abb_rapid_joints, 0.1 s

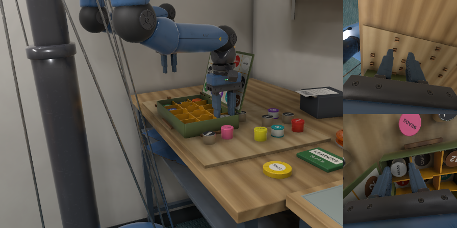R joints -26 -8 91 0 -83 -65, 352 -85 60, 0 0 -100, -100 -1 0, 38. L joints 25 -16 112 0 -96 -112, 309 325 136, 0 0 -100, 100 6 0, 29. Torso joints 837. Base. Camera -80 -958 376, 27 91 -31, 95 -31 -6
T_ROB_R: MoveAbsJ [-25.5,-7.6,91.0,0.1,-83.2,-65.1], vmax, fine, tool0;
T_ROB_R: g_MoveTo 37.5;
T_ROB_L: MoveAbsJ [25.4,-16.3,112.3,0.0,-96.1,-112.0], vmax, fine, tool0;
T_ROB_L: g_MoveTo 29.4;
Set_torso [836.6];
Set_base [0.0,0.0,0.0];

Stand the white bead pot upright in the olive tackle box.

T_ROB_R: MoveAbsJ [-25.5,-7.5,91.0,0.1,-83.2,-65.1], vmax, fine, tool0;
T_ROB_R: g_MoveTo 49.5;
Set_base [0.0,0.1,0.0];
